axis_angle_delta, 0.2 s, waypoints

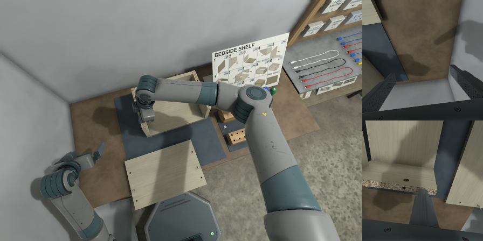R 632 0 1030, 0 29 -96, -100 0 0, 0. L 572 256 1037, 57 0 -82, 0 100 0, 128. Base. Camera 301 -80 1810, 33 -11 -94, -32 -95 0

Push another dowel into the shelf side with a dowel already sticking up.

right position: -0.1 0.1 0.7; rotation: 0.98 0.22 0.01 0.8
left position: 0.1 0.1 0.0; rotation: -0.23 0.97 0.00 0.1
base: 0.0 0.0 0.0
